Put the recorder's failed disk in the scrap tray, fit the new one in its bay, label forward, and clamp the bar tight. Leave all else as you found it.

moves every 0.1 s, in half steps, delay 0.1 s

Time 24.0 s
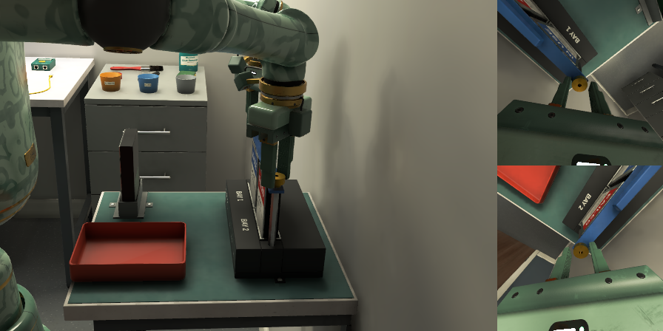C523 R514591446500600500565500576035e468520392 L507591508500600500442500582035e451533553

R499498501500622500500 L499500501501622501500
R499500499500622500500 L499500499501622501500
R499498499500622497500 L499500499499622501500
R497498500500622497500 L499500499499622501500
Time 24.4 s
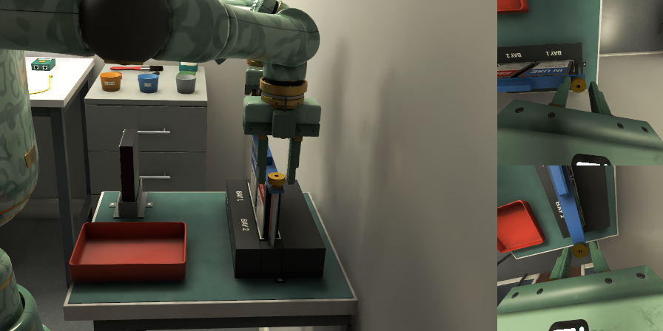C523 R514591446500600500600500496035e468523391 L507591508500600500528500596035e450538553

R499500501500622500500 L499498499501622501500
R500500500500622500500 L499500499501622501500
R500500500500622500500 L500500500499622501500
R500500500500622497500 L497500500499622501500
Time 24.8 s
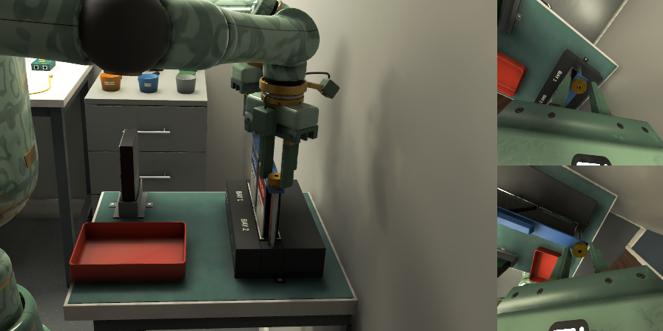C523 R514590446500600500559500419035e468526391 L507592508500600500593500538035e450542552

R497498500499622499500 L497498500500622500500
R497498500500622500500 L499500499500622500500
R500500500501622499500 L499500499501622501500
R500500500500622497500e499524499 L499500499501622501500
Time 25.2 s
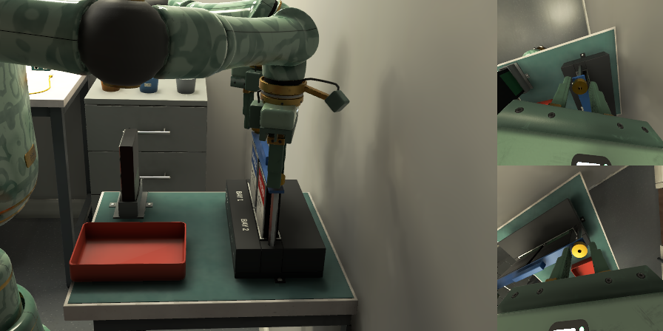C523 R514591446500600500473500404035e468529391 L507592509500600500587500451035e449546551

R499500499500622500500 L500498500499622501500
R499498499500622500500 L499500501499620501500
R499498501500622500500 L499500499499622501500e495522487
R499498501500622500500 L499498499500622500500
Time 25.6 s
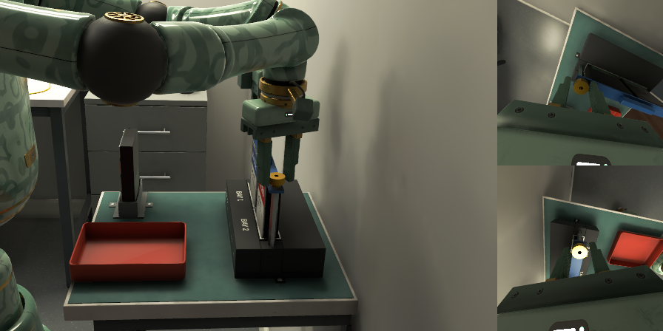C523 R514590446500600500408500461035e467533390 L507592509500600500516500401035e449550549

R497500500500622500500 L499498499500622500500
R497500500499622499500 L499500499499622501500
R499500501499622499500 L499500499499622501500
R500500500500614500500 L499500501500616500500e497520486
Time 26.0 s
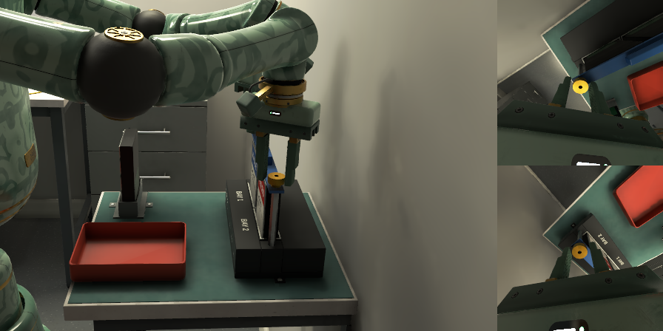C523 R514590446500600500412500548035e467538391 L507592508500600499432499426035e448553546

R500498500500582500500 L499498501500584500500
R497498500500546500500 L499498499500546500500
R499498501501520499500 L499498499500520500500
hold
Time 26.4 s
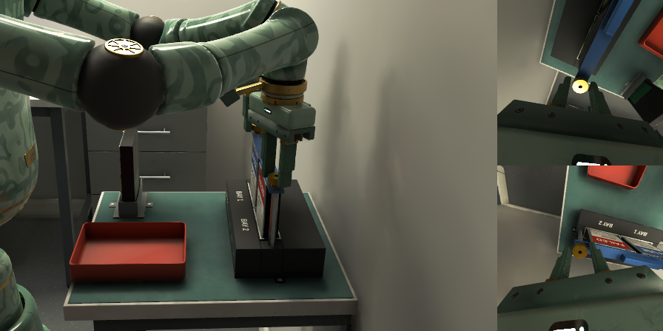C523 R514590446500600500449500586035e467541392 L507591509500600500405500470035e447556544

R499500499500500500500
hold
R500498500500492500465 L500500500500490500465
R500498500500450500500 L500498500500450500500
R497500500500404500500 L500498500501404499500
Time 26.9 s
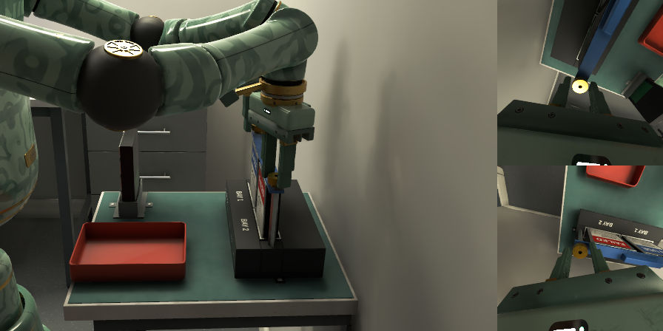C523 R514591446500600500448500585027e466541391 L507592508500600500405500469026e447556544

R497500500500382500500 L500498500501382499500
R497500500499378501500 L501498501501378499500
R497500500499378501500e503484500 L501498501501378499500
R497500500499378501500 L500498503503376497500
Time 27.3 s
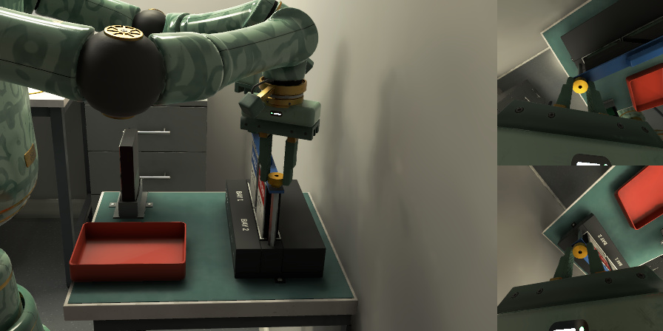C523 R514590446500600500403500524026e467536390 L507592508500600499454499411025e448553547

R497500500499378501500 L502498504503376497500
R497500500499378501500 L502498504503376497500e503486506
R497500500499378501500 L502498504504378498500
R496500499499378501500 L502498504503378500500
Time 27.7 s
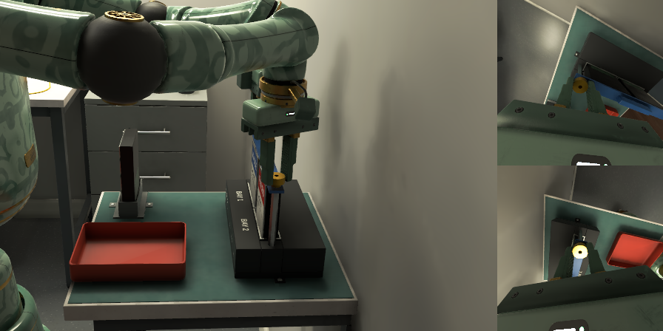C523 R514590446501600500421501439026e468533390 L507592508500600499541499409025e449549549

R496500499499376501500 L502498504501376499500
R496500499499378501500 L500498506503376497500
R496500499499378501500 L500498506504378498500
R496500499499378501500 L500498506503378500500
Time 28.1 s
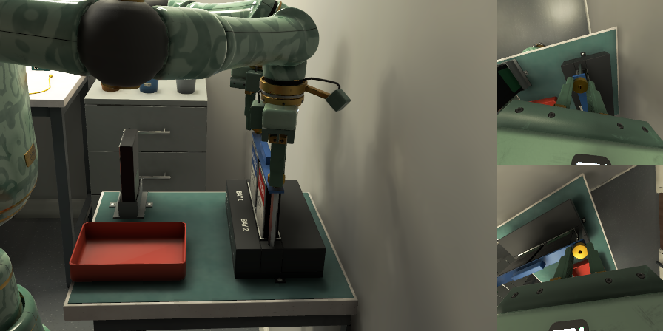C523 R514590446501600501499501400026e468528390 L507592508500600499597500475025e449545551

R497500497497378500500 L500498506501376499500
R496500496497378500500 L500498506503376497500
R496500496497378500500 L500498506501378499500
R496500496497378500500 L500498506501378499500
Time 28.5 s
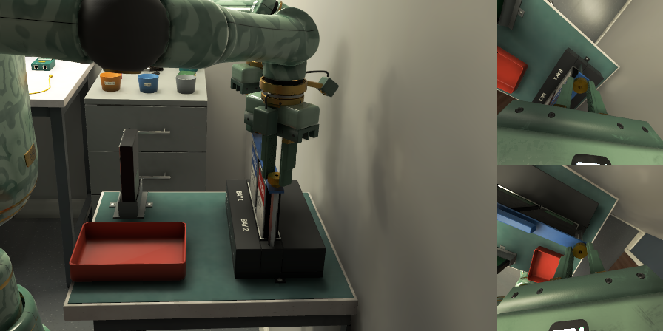C523 R514590446500600501578500437026e468525391 L507592508500600499580501560025e450541552

R497500497497378500500 L499498507504378498500
R497500497497378500500e502496504 L499498507504378498500
R498500496499378501500 L500496506504378498500
R498500496499378501500 L500496506501376499500
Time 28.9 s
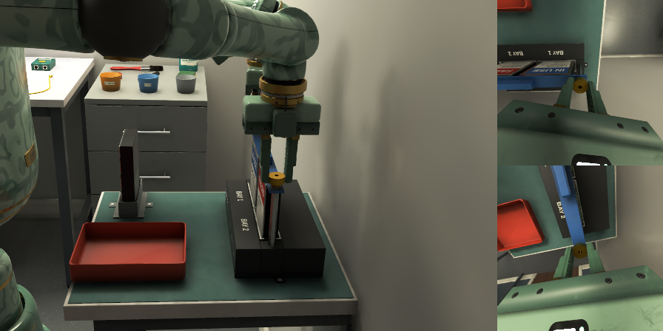C523 R514590446500600501598499522026e468523391 L507592508500600499503501600025e450536553

R498500496497378500500 L500496506503376497500
R498500496497384500500 L500496506504384498500
R498500496499416501500 L500496506501416499500
R498500496499462501510 L500496506501460499510
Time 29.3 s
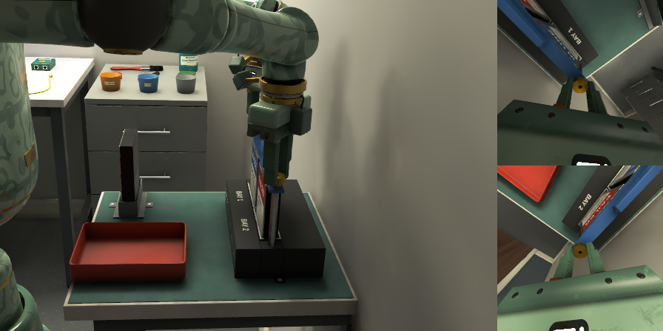C523 R514590446500600501545499589026e468520392 L507592508500600499424500566025e451532553

R498500496497530500500 L500496506503528500500
R498500496499588499500 L500498500501588501500
R499500499499616499500 L499500499500618503500
R499498501500622500500 L499500499499622501500
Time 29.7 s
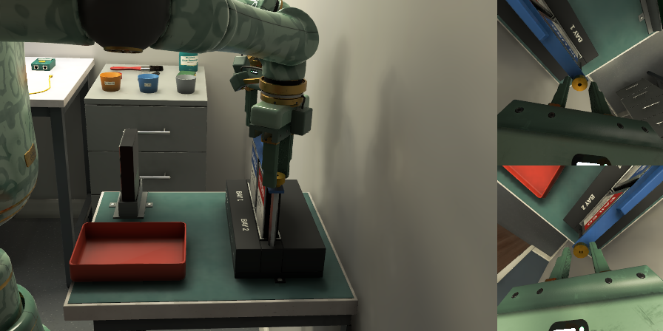C523 R514590446500600500557500582036e468521392 L507591509500600500433500575035e451532553

R500498503500622500500 L499500499500622500500
R499500501500622500500 L497500500500622500500
R497500500500622497500 L499500499500622503500
R499498499500622497500 L500500500501622501500
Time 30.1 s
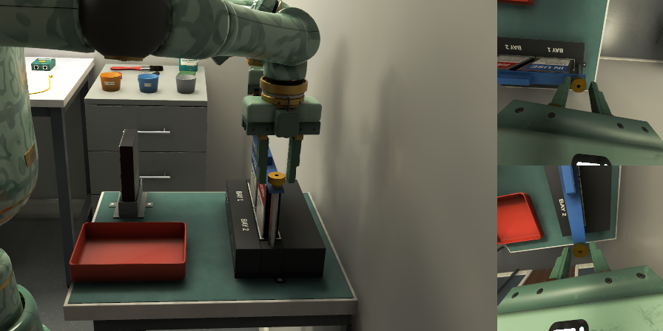C523 R514590446499600500600501507036e468523392 L507591508500600500517500598035e450537553

R499498499500622500500 L499500499500622500500
R500500500500622500500 L497500500499622501500
R500500500499622499500 L497500500500622503500
R499498501500622497500e498522496 L499500499501622501500
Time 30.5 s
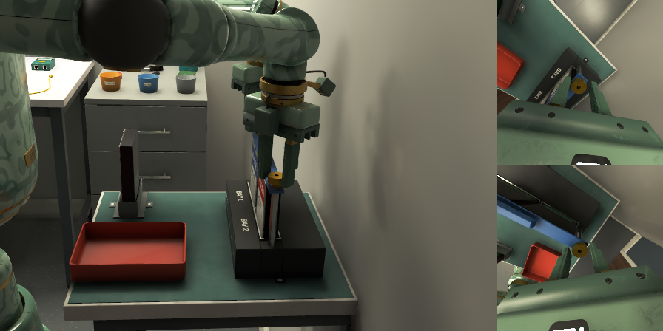C523 R514590446500600500567500426036e468525391 L507591509500600499588500548035e450541552

R497498500500622497500 L499498499500622500500
R499500499500622500500 L499500499499622501500e497526492
R500500500500622500500 L500500500499622501500
R500500500500622500500 L500500500500622500500
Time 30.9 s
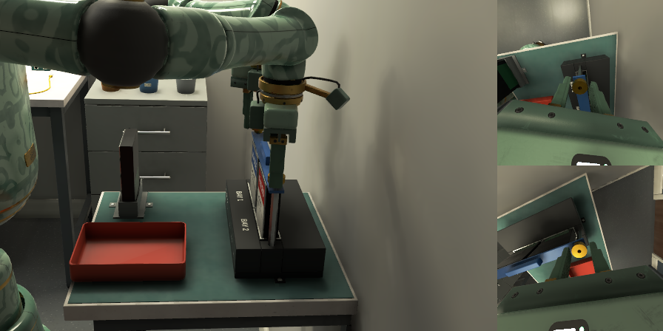C523 R514590446500600500484500401036e468529390 L507591508500600500592500461035e449546551

R499498501499622499500 L499498501500620500500
R497498500499622499500 L496500499501622501500
R497498500501622499500 L499498499499622501500
R500500500501622499500 L499500499499622501500
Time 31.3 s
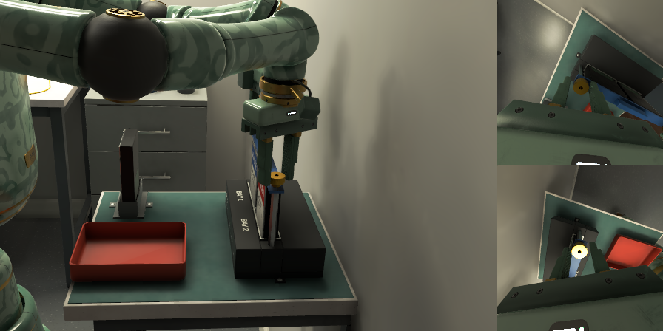C523 R514590446500600500413500451036e468533391 L507591509500600500527500404035e449550549

R500500500500622500500 L500500500500622500500
R499498501500622500500 L499500499500622500500e496522483
R497500500500622500500 L499498499499622501500
R497500500500614500500 L499498499499616501500
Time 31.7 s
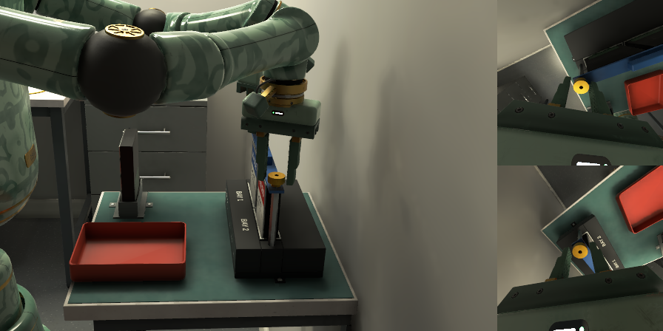C523 R514590446500600500408500538036e467537391 L507591509500600500441500419035e448554546

R499500499499582499500 L499500501500584500500
R500498500499538499465 L497500500500538500465
R499498501500470500500 L499498499500470500500
R500498500501412501500 L500498500501412499500
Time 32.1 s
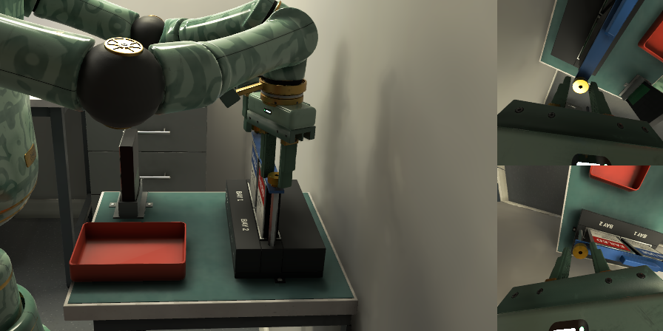C523 R514590446500600500445500584026e467540391 L507591509500600500406500467034e447556545

R499498501501384501500 L500498500501382499500
R499498501500378500500 L501498501501376499500e503486508
R497498500500378500500 L501498501501378499500
R497498500499378501500 L501498501501378499500
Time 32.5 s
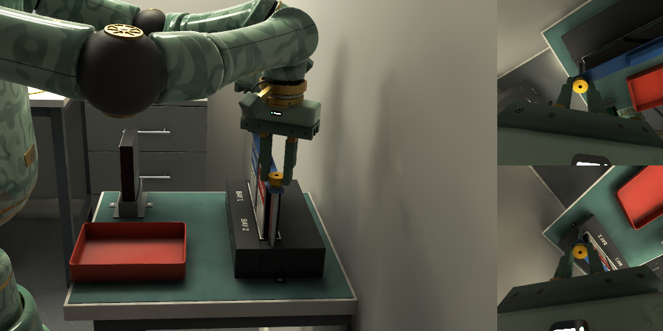C523 R514590446500600500403500524026e467536391 L507591508500600500454499411026e448553547

R497498500499378501500 L503498503503376497500
R497498500499378501500 L503498503503376497500
R497498500499378501500 L502498504503378497500
R496498499499378501500e500488497 L503498506503378497500
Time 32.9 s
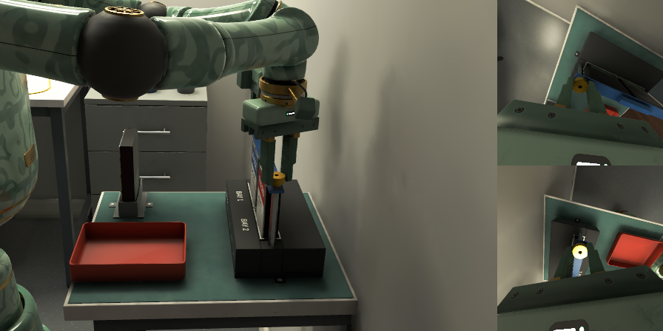C523 R514590446501600500421501439026e468532390 L507591508499600499541499409026e449549549

R496498499499378501500 L503498506503378497500
R496498499499378501500 L502498507504376498500
R496498499497378503500 L502498507503376500500
R496498499497378503500 L502496507501378499500
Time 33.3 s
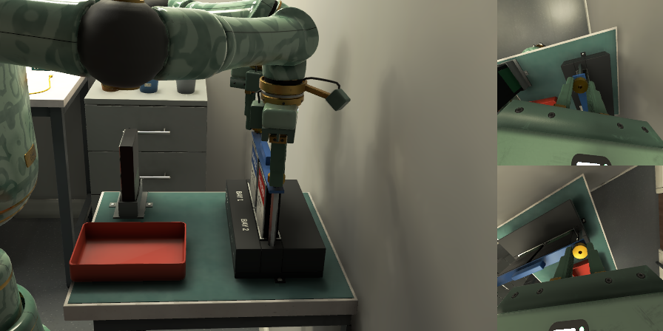C523 R514590446501600501499501400026e468529390 L507591508500600499597500475026e449545551

R496498496499378501500 L500496506503378497500
R496498496499378501500 L500496506504378498500
R496498496499378501500 L500496506501378499500
R497498497499378501500 L500496506501376499500
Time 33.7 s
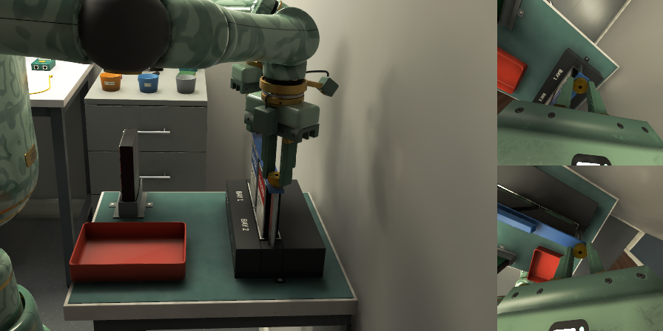C523 R514590446500600501578500437026e468525391 L507591508500600499580501560025e450540552

R497500497497378500500 L500496506501376499500
R497500497497380500500 L500496506503378497500
R498498496499378501500 L500496506504378498500
R498498496499378501500 L500496506501378499500
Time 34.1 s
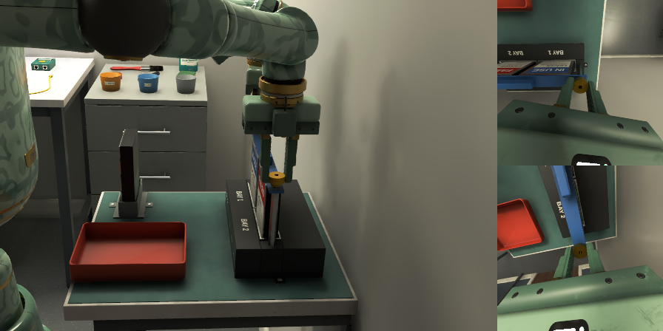C523 R514590446501600500598499522026e468522392 L507591508500600499502501600025e450536553

R498498496499378501500 L500498506501378499500
R498498496499384501500 L500498506501384499500
R498498496499418501500 L500496506501416499500
R500496497497454500500 L500492506501452499500
